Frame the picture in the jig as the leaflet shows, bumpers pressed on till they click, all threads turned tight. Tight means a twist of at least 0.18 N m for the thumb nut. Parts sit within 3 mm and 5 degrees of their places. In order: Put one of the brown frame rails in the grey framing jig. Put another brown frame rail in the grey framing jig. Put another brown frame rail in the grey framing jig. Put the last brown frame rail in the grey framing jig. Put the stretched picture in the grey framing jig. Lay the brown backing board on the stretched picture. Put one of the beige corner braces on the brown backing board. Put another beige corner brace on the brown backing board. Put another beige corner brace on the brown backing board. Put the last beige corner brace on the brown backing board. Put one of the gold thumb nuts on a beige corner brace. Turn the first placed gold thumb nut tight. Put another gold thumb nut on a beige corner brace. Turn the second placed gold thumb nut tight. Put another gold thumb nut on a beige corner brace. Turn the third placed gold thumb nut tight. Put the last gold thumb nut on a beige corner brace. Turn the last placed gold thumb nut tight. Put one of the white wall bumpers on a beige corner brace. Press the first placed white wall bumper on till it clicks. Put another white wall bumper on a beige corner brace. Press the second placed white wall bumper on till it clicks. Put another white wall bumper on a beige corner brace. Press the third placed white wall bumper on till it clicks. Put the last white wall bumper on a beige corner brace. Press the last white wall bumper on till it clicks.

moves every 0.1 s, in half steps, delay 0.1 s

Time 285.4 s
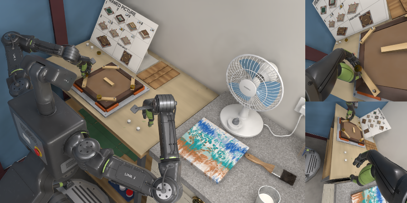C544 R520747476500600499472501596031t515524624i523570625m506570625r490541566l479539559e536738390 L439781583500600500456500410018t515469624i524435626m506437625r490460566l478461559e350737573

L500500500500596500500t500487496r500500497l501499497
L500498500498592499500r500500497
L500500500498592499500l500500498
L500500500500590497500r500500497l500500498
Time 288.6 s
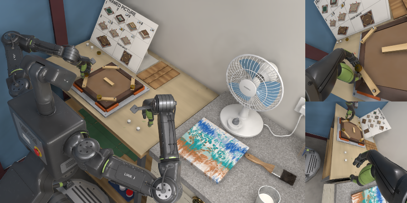C544 R520747476500600499472501596031t515524624i523570625m506570625r490541566l479539559e536738390 L439781583501600500486500401024t509474625i524435626m506435625r490460566l479461559e361732578

L501498498499540502500t506490499m500505500
L498500499497576500500t506491500m500500499
L498500499498596499500t504497499i499503499m500502499
L500500497500600500500t501493498i499506499m500504498r500500499
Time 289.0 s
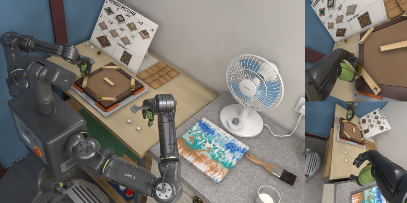C544 R520747476500600499472501596031t515524624i523570625m506570625r490541566l479539559e536738390 L439781583500600499452499412018t513468625i524435626m506437626r490460566l479461559e348737573

L501500498500594500500t500489496i499509498m500507498r500500497l500499498
L501500498500590500500t500487496i499511497m500508497l501500497
L500500497498590499500i499510497r500500497l501499497
L500500497498590499500r500500497l501499497
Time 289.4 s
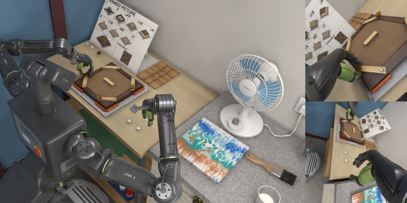C544 R520747476500600499472501596031t515524624i523570625m506570625r490541566l479539559e536738390 L439781583499600500407499463016t513468624i524436626m506439625r490460563l479461557e341741568

L500500497498592499500t501487496i498508498r500500497e515492510
L501498496500594500500r500500497l500500498
L499498494500596500500
L498500496500606500500r500499497l500500498e564484535
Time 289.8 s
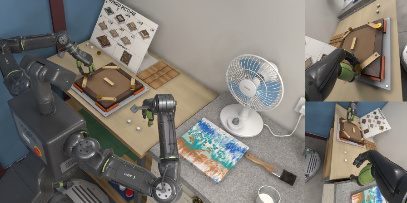C544 R520747476500600499472501596031t515524624i523570625m506570625r490541566l479539559e536737390 L439781583500600500402500522016t512468624i524436626m506439625r491460560l479460554e345740570

L498500496500616500500
L497498495499618502500t499486496m500505498l500499498
L493500492499614502500t501485496m500505498r499499499e596484533
L489500488499592504500r499499499l500499499
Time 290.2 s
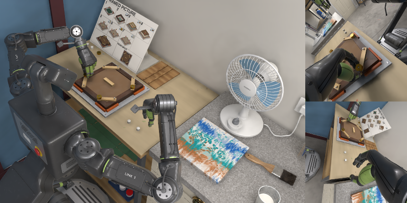C544 R520748476500600499473501596031t515524624i523570625m506570625r490541566l479539559e536738390 L441781584501600500448501586016t514468624i521432627m506443624r491459557l479460552e361737579

L482498491501566506500i502512497r499499499l500499499
L475498496501536506500m500501500r500499499
Lt503493498r500498499
Li503509498m500501500
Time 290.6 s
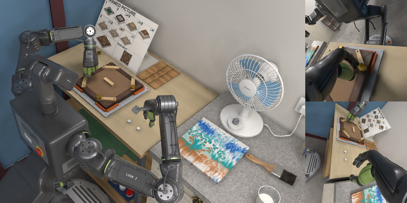C544 R521748475499600499473501596031t515524624i523570625m506570625r490541566l479539559e536737390 L443781582503600500494501600002t513459622i520437626m506446623r490458556l478458551e373735582

L493498499500500500500 B500500500
Lt503494498m500501500
Li501509497m500502499
hold
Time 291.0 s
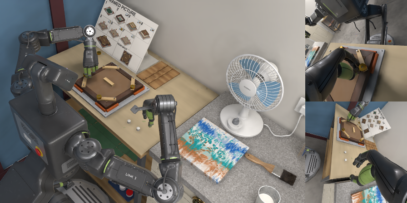C544 R520747475500600499472501596031t515524624i523570625m506570625r490541566l479539559e536737390 L444781582505600499494501600000t515455621i522440626m506446623r490457556l478458551e374735582

Lt502496499
Lt501504501i501503499m500499501r500500499l500499499
Lt500505502m500498501r500501501l500500501
Lm500499501r500501503l501501502
